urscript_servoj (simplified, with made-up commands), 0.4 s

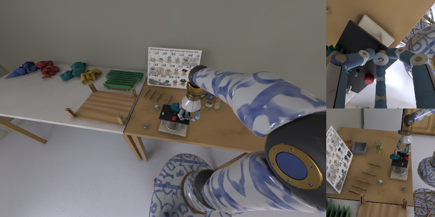R joints -29 -6 -15 121 -2 65 -167, 364 69 147, 0 0 -100, -100 -3 0, 25, tips 0 -20 146, 18 11 147, -18 11 146. Torso joints 405. Base. Camera 16 159 624, 63 7 -77, 11 -99 0
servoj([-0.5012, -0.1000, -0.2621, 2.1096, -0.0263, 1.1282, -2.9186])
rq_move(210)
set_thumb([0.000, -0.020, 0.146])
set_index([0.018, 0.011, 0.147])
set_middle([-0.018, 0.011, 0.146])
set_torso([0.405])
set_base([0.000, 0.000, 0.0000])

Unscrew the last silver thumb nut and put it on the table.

servoj([-0.4733, -0.1007, -0.2328, 2.1091, -0.0244, 1.1284, -2.5257])
rq_move(197)
set_thumb([0.000, -0.024, 0.146])
set_index([0.023, 0.012, 0.146])
set_middle([-0.022, 0.012, 0.145])
